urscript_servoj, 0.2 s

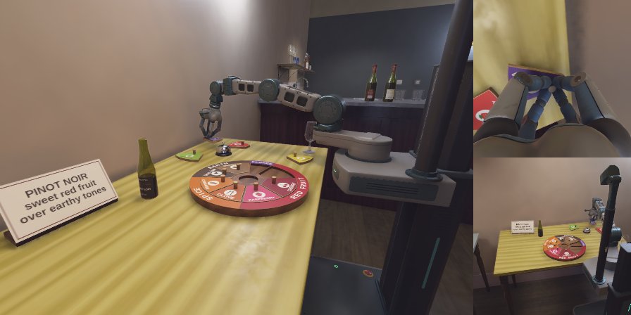R joints 26 -14 67 29 3 66 46, 818 -212 67, 30 -8 -95, 46 -86 22, 10, tips 0 -15 157, 14 0 158, 0 14 157, -15 0 157. Torso joints 578. Base. Camera 273 949 342, 30 -90 -31, -95 -31 0
servoj([0.4560, -0.2453, 1.1644, 0.5102, 0.0480, 1.1535, 0.7948])
rq_move(239)
set_thumb([0.000, -0.015, 0.157])
set_index([0.014, 0.000, 0.158])
set_middle([0.000, 0.014, 0.157])
set_ring([-0.015, 0.000, 0.157])
set_torso([0.578])
set_base([0.000, 0.000, 0.0000])

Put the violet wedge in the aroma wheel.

servoj([0.5105, -0.3391, 1.0028, 0.6408, 0.0702, 1.1877, 0.7576])
rq_move(255)
set_thumb([0.000, -0.005, 0.152])
set_index([-0.002, 0.000, 0.149])
set_middle([0.000, -0.003, 0.148])
set_ring([-0.001, 0.000, 0.149])
